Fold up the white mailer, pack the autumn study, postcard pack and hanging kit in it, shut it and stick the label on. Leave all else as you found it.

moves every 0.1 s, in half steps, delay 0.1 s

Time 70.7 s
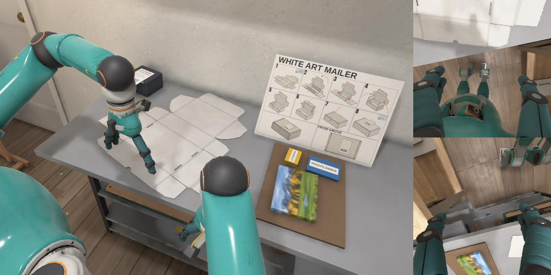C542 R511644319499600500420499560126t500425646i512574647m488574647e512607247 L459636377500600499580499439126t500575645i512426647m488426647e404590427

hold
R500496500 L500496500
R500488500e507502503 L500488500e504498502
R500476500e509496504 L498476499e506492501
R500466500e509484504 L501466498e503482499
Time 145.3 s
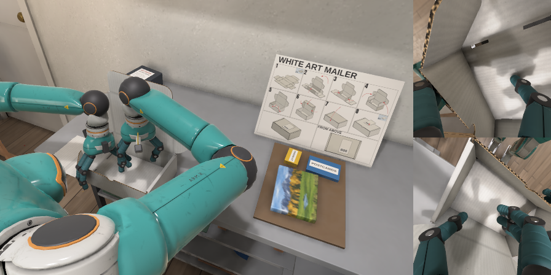C542 R461657393495600502403496477052t500465645i512534647m488534647e518607341 L432672391497598478573517566104t500561646i512440647m488440647e359612402

R499580502 Lt500490502
R501552498 L489518486
R500534500 L489520486
R500526500 L489520486
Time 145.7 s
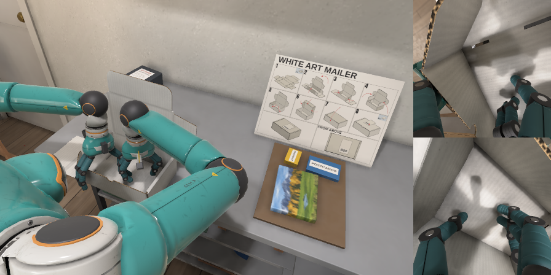C542 R460674394496600502403497474052t500465645i512534647m488534647e515615340 L432672390497598478573517566105t500562646i512440647m488440647e358612402

R500520500
R498516499499500502500 L491518487
hold
R500516500 Lt500487502
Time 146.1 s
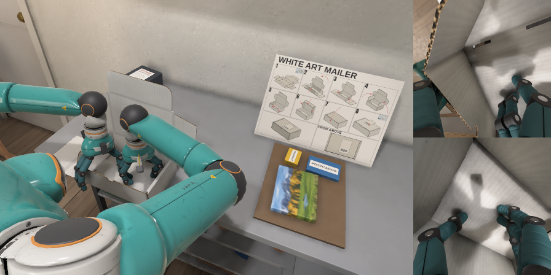C542 R460675394497600503403497474052t500465645i512534646m488534647e515616340 L431672390498598478573517567107t500563646i512440647m488440647e358612402

hold
Rt500499501 L492508489490504511500t500491502i500496500m500496500
L492490489490506511500
L493460490492502507500t500494502i500496500m500496500
Rt500499502 L495424496494490504500t500502501
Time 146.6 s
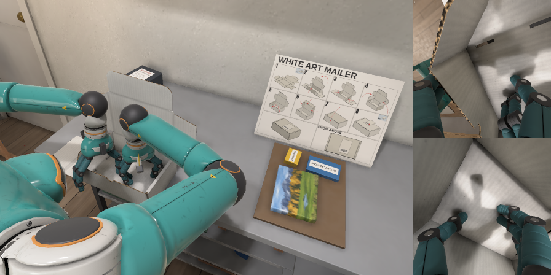C542 R460675394497600502403498474052t500465645i512534646m488534647e515616340 L430670388494597476573520565103t500557647i512436647m488436647e358611403

R501516498 L496404500497478501500t500509499
L493400501496472498500t500509498
L487420509494474493500t500502498
L478454527492478483500t500492500i500506501m500506501
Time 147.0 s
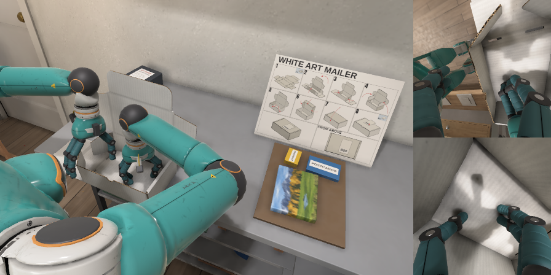C542 R460675394497600503403498474052t500466646i512534647m488534647e515616340 L429652388498597474564521574111t500563647i512435647m488435647e355603405

L472484540492482474500t500496500i500503500m500503500
Rt500498501 L469500543491486472500t500497500i500504500m500504500
L472506542493488472500t500495499i500510499m500510499
Rt500498501 L473508543493486472500t500497501i500504501m500504501
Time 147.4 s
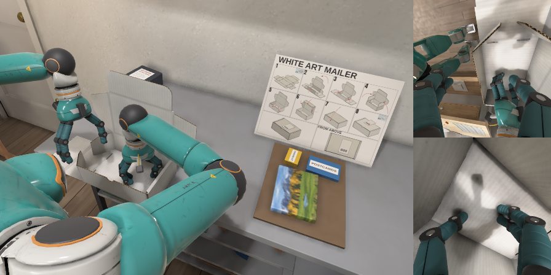C542 R460675394497600503403498474052t500466646i512534647m488534647e515616340 L424645395519594470556515582103t500559646i512439647m488439647e339603402

L471508544494486471500t500502500i500501500m500501500
Ri500499501 L471508544494488471500t500496500i500504500m500504500
L473508545494488471500t500493499i500509499m500510499
Rt500497501 L473510543494488471500t500491499i500510499
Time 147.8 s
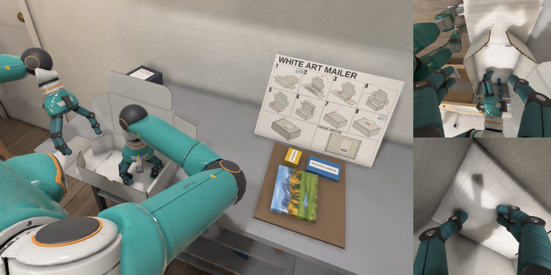C542 R460675394497600503403498474052t500465646i512534647m488534647e515616340 L417646405544584469549506587093t500555646i512445647m488445647e321607394

L469522543493488472500t500492500i500511500m500511500
L467544542494488475500t500494500i500510500m500505500
L471570535495492482500t500495500i500505500m500505500
Rt500498500 L477594520497496492500t500495500i500504500m500505500
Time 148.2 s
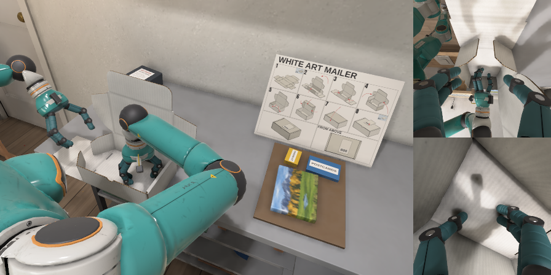C542 R460675394497600503403498474052t500465646i512533647m488534647e515616340 L411651413561573471542501591074t500547646i512456647m488456647e314611388

Ri500501500 L496588505t500499500i500504500m500505500
L525558489t500489499i500513499m500513499
L544530481t500500499i500499500m500499500
L552512478t500501500i500496500
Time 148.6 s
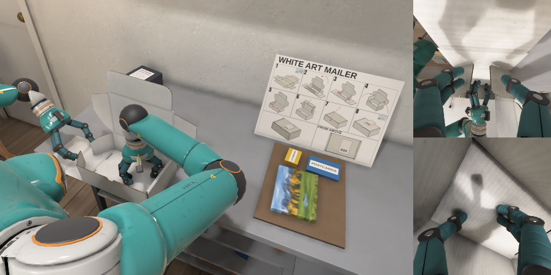C542 R460675394497600503403497474052t500465645i512533647m488534647e515616340 L412668414565571471541500591058t500540646i512465646m488464646e317621385

Ri500501500 L553506476500500500500t500508500i500489500m500490500
L553502476t500506500i500493500m500491500
L545502479t500508500i500493500m500490500
Rt500498501i500501500 L533500487t500509500i500494500m500489500
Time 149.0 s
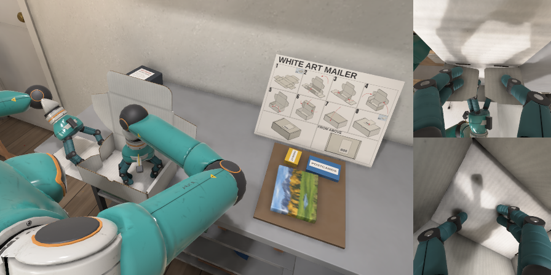C542 R460675394497600503403497474052t500465645i512534646m488534647e515616340 L422669410564571471541500591070t500544645i512457647m488457646e321623386

Rt500498502 L522500490t500510500i500493500m500489500
L518500495t500511499i500493500m500488499
Ri500501501 L515502496t500511499i500493500m500489499
L515502496t500512499i500493500m500488499
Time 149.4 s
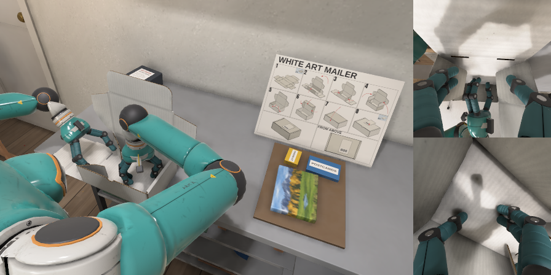C542 R460675394497600503403498474052t500465645i512534646m488534647e515616340 L427669407564571471541500591089t500554645i512450647m488446647e325624388

L514502493t500510499i500493500m500490499
L513502495t500512499i500492500m500489499
L491500505t500499500i500502500m500501500
L450498523t500486501i500506500m500506501
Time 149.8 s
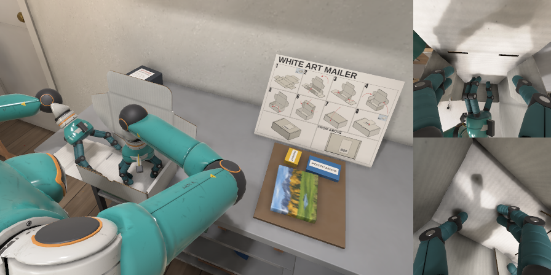C542 R460675394497600503403498474052t500465646i512534647m488534647e515616340 L430669406564571471541500591110t500565645i512441647m488435646e326625388

L416494534t500472501i500516501m500517502
Rt500497501 L408490532t500464498i500522500m500524502
L409486520500498500500t500467496i500523500m500525501e440478472
L413484506500494500500t500514500i500496499m500496499
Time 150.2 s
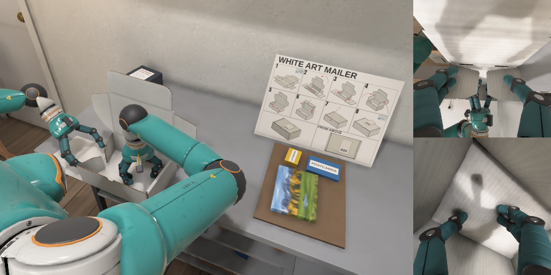C542 R460675394497600503403498474052t500465646i512534647m488534647e515616340 L415667411565571471541500591074t500542646i512454647m488449648e317620385

Ri500501500 L448492498t500520501i500499499m500497498
L485498500t500514501i500501499m500503498
Lt500497499i500505499
R501502503500500500500 Lt500490500i500505500m500510500
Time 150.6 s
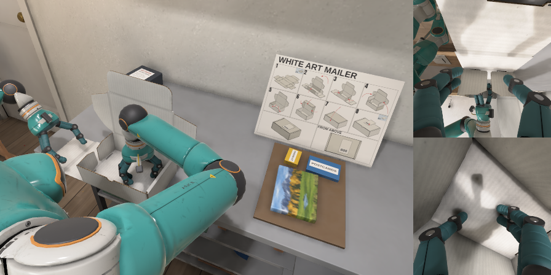C542 R460675394497600503403498474052t500465646i512534647m488534647e515616340 L403665412565571473538500592071t500547646i512461646m488457647e308617380

Lt500495500
Rt500498500 Lt500495500
Lt500493499i500506499m500506499
Rt500500499 Lt500481496i500515497m500514497
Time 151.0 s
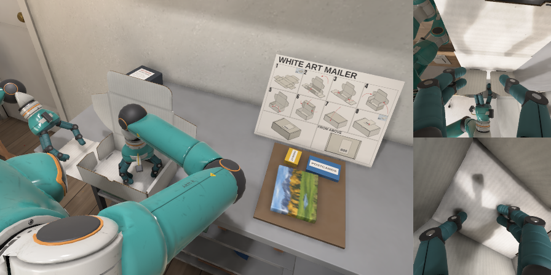C542 R460675394498600503403499474054t500464646i512534647m488534647e515615340 L403665412565571473538500592059t500540646i512464646m488464647e308617380

Ri500499500 Lt500499500i500499500m500499500
R501508498498500504500 L495504497500498500500i500496501m500496501
R502514496497500505500t500501500 L485504493
R501516494 L467506476500488500500
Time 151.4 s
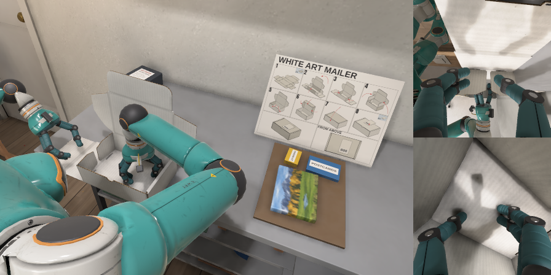C542 R460675394497600503403497474054t500464645i512534647m488534647e515615340 L403665412566571474538500593047t500533645i512468646m488468646e307617380

L447510453498476499500
L437512437498468499500i500499500
Rt500501501 L436510433500466500500
Ri500501500 L436508433500468500500
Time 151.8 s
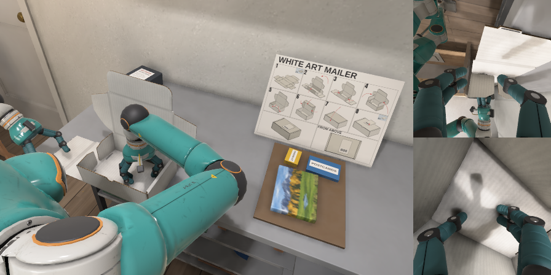C542 R461675394496600503403497474053t500464645i512533647m488534647e515616340 L393667403569571484523500597054t500537645i512465647m488465647e294611368

L439508436500468500500
Rt500502501 L459506456498478499500
L484502482498492499500
hold
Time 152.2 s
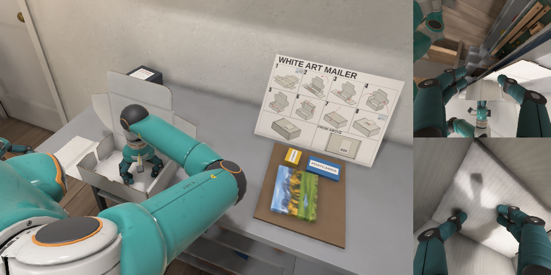C542 R461675394496600503403497474053t500464645i512534647m488534647e515616340 L380669390571571500500500600055t500537645i512465646m488465647e282594354

hold
hold
hold
L500502500
hold
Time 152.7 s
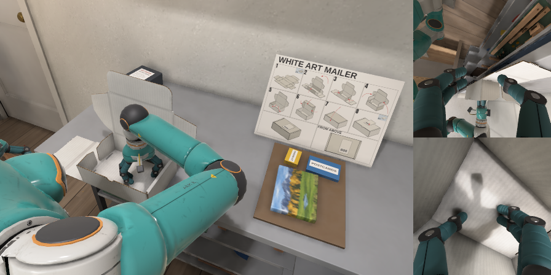C542 R461675394497600503403498474053t500465645i512534646m488534647e515616340 L380669390571571500500500600055t500537645i512465646m488465647e282594354

L500502500
Rt500502501
hold
L502502501
L501524503
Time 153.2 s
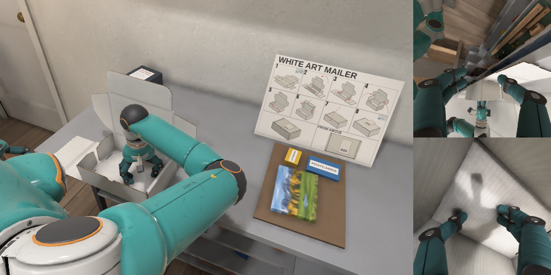C542 R461675394497600503403498474052t500465646i512534647m488534647e515615340 L380669390571571500500500600055t500537645i512465646m488465647e282595354

Rt500502500 L497556505
L497574505
L497576505
L503560517
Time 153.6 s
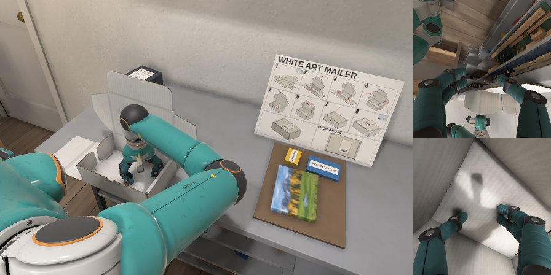C542 R461675394497600503403498474052t500465645i512534646m488534647e515615340 L380681391571570500500500600055t500537645i512465646m488465647e284604353

L511538529
L515512538
L515492538
L509464528502508501500
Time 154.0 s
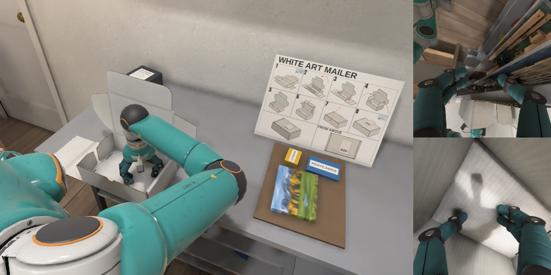C542 R461675394497600503403498474052t500465645i512534646m488534647e515616340 L382687398571570500500500600055t500537645i512465646m488465647e288614356

L499438517500518500500
L498422510500526500500
L505422509500528500500
L513426510500528500500
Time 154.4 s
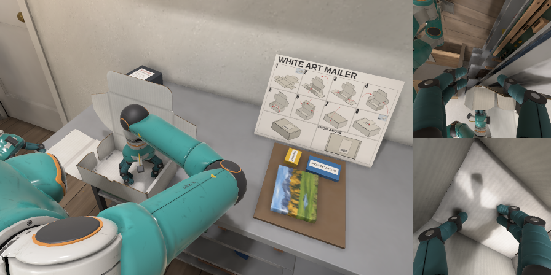C542 R461675394497600503403498474052t500465645i512534646m488534647e515616340 L382674400570571490515500599055t500537645i512465646m488465647e288609359

L518434508501530498500
L517452506507530494500
L514470504512528488500
L511480505513526486500
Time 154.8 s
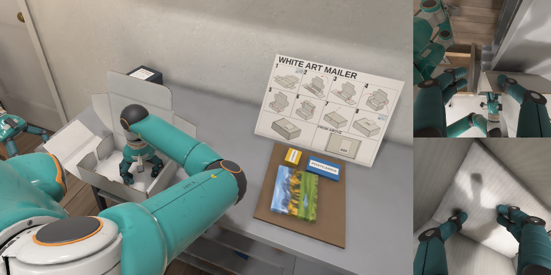C542 R461675394497600503403498474052t500465645i512534646m488534647e515615340 L385661402568570477536495593055t500537645i512465646m488465647e291605366

Ri500500501 L511484505515526487500
Rt500502501 L513484506516528485500
L513484506516528485500
L515488507518524484500
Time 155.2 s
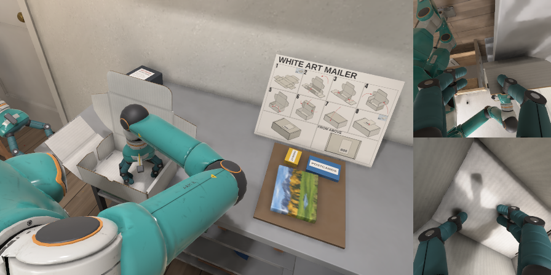C542 R461675394496600503403497474052t500465646i512534647m488534647e515616340 L388657402570565471553480583054t500536645i512465646m488465647e293609368

L520494509523520484500
L523498508525518481500
L524498511525518481500
Rt500502500 L525500512526518481500
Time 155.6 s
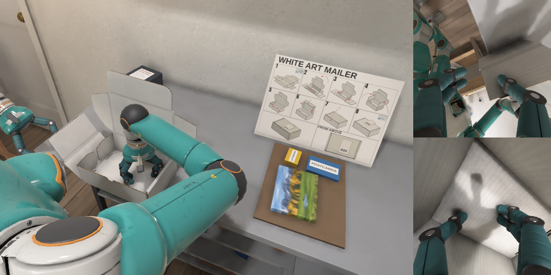C542 R461675394497600503403497474052t500465646i512534647m488534647e515615340 L392656404574561471561459568054t500536645i512465646m488465647e296614369

Ri500501500 L525498512526518481500t500502501
L525498512526518481500
L527498513526518481500
L526502510526516481500t500502500
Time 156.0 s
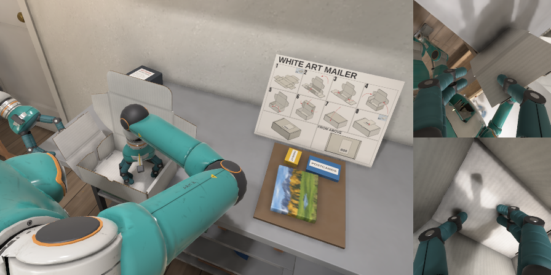C542 R461675394496600503403497474052t500465646i512534647m488534647e515616340 L398655407578555472562436546054t500536646i512465646m488465647e301621369

Ri500501499 L525506507526514481500
L523512507526512481500
L523512507526512481500
L525512507526512481500
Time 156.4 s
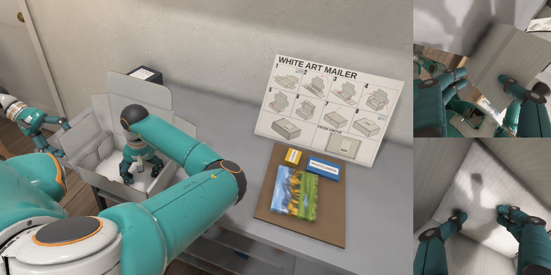C542 R461675394497600503403498474052t500465645i512534646m488534647e515616340 L403657409583550474556422528055t500537646i512465646m488465647e303626369

Ri500500501 L525510507526512481500
L525510507525512483500
L526510506525512483500
Ri500499500 L531512504529514485500
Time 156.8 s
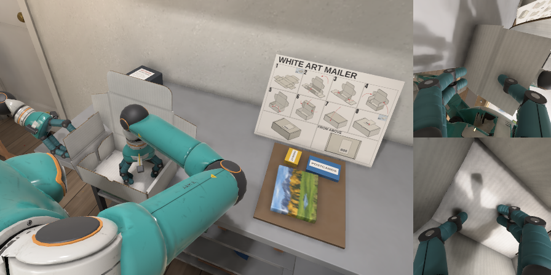C542 R461675394497600503403498474053t500465645i512535647m488534647e515616340 L408658410587544476546412506056t500538646i512465646m488465647e308632367

L539512503531516490500t500499500
L544508496528512502500
L543500489523508517500
L541492484520504529500e514474537
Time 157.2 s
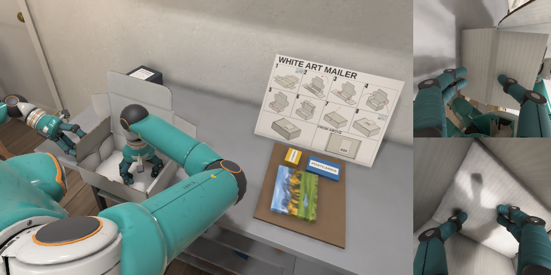C542 R461675394497600503403498474053t500465645i512534647m488534647e515616340 L416660410586546477543411483055t500537646i512465646m488465647e314636369

L544492481517500534500t500501500
L542494482516500536500
Rt500503500 L534500485516500536500t500502500
L522502490516498536500
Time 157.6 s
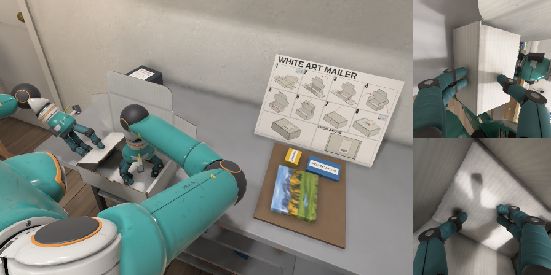C542 R461675394497600503403498474053t500465645i512534646m488534647e515615340 L425659406571568483563428471054t500536645i512465646m488465647e318630379

Rt500503501 L517506492514498535500
L514508493515500534500
L513508495515500534500
L513510495516500536500m500502500
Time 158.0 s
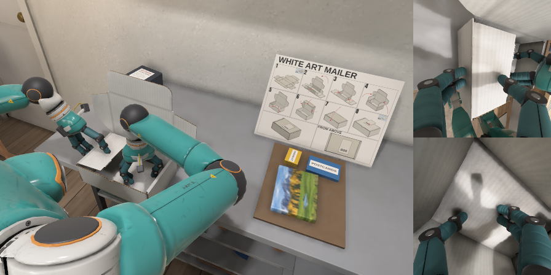C542 R461675394497600503403498474052t500465646i512534646m488534647e515615340 L427660405551586493579450464056t500537645i512464646m488463647e325624388

L511514496514500535500m500503500
L511516496515500534500t500500501
L511518496515500534500
L509518495514500535500i500501500m500503500
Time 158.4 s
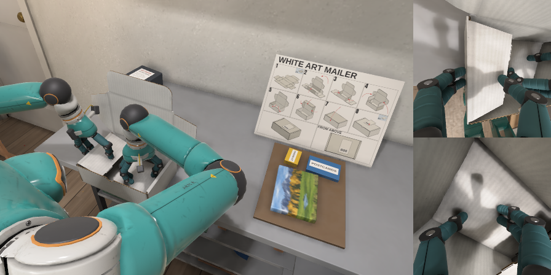C542 R461675394497600503403498474052t500465646i512534646m488534647e515615340 L429663405527596504589477460057t500537645i512464646m488463647e338620395

Rt500502500 L508520497514500535500
L505516498511500525500i500502500
Lm500504499
R498516495 Li500503500
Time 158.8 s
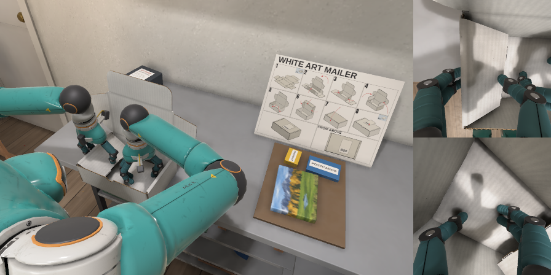C542 R461675394497600503403498474052t500465645i512534646m488534647e515615340 L429665405506599513591500459056t500537646i512463647m488464647e351617399

hold
L503504499499500502500t500499500m500503500
Ri500501500 L500510500500500504500t500486497i500510499m500510499
L497518501503500508500t500475493i500519497m500519497
